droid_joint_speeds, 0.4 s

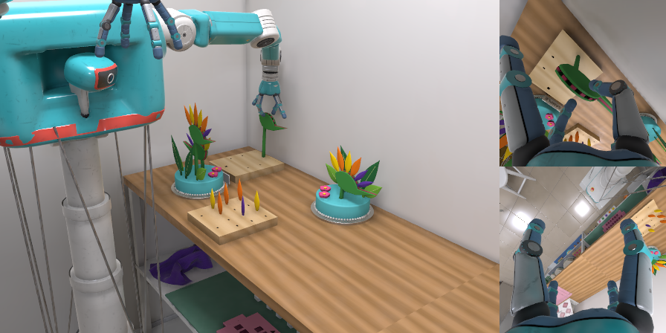R joints 105 18 -50 69 97 -115 -12, 419 20 604, 0 0 -100, 0 100 0, 126, tips 0 -73 123, 72 0 123, 0 72 123, -72 0 123. L joints -9 89 -138 54 68 61 -51, -222 771 216, -4 -1 -100, -1 100 -1, 31, tips 0 22 123, 96 0 109, 0 -23 123, -96 0 109. Torso joints 679. Base. Camera 1276 -329 738, -77 52 -37, 56 83 -1

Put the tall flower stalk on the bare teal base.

[0.00, 0.00, 0.00, 0.00, 0.00, 0.00, 0.00, 0.00, 0.000, 0.000, 0.000, 0.000, 0.000, 0.000, 0.000, 0.000, 0.000, 0.000, 0.000, 0.000, -0.06, -0.04, 0.17, -0.04, -0.08, -0.09, 0.05, 0.86, 0.000, -0.014, 0.000, 0.000, 0.000, 0.000, 0.000, 0.009, 0.000, 0.000, 0.000, 0.000, 0.000, 0.000, 0.000, 0.000]
